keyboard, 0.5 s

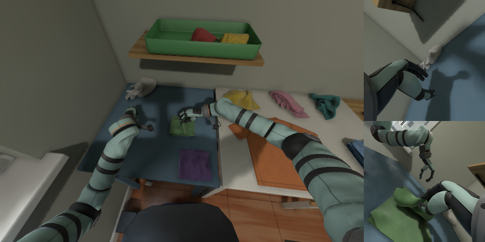R 10 497 360, -53 85 2, -85 -53 3, 0, tips 13 36 103, 18 46 105, 3 45 103. L -214 465 357, -10 93 35, 29 37 -89, 34, tips 12 -16 104, 18 -63 106, 3 -63 105. Base. Head -3 41. Camera 1278, 1 81 59, 100 -1 0

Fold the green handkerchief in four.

R> d6 f7
